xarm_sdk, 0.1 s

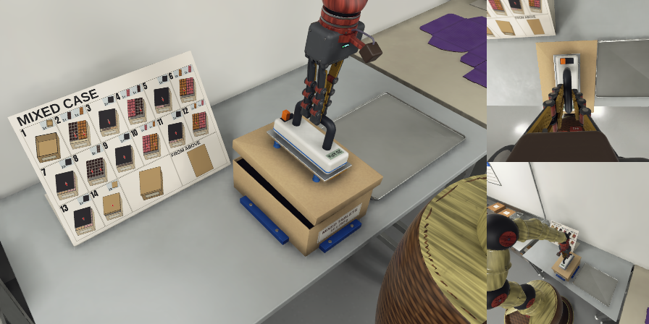R 455 21 269, 6 7 -100, 1 -100 -6, 17. Base. Camera -6 545 778, 58 -43 -69, -60 -80 -1
arm.set_servo_cartesian([454.6, 21.1, 269.1, -176.3, -3.4, 0.6])
arm.set_gripper_position(111)
base.move(0.0, 0.0, 0.0)

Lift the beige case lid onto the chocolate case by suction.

arm.set_servo_cartesian([453.9, 21.2, 268.8, -176.3, -3.5, 0.6])
arm.set_gripper_position(61)
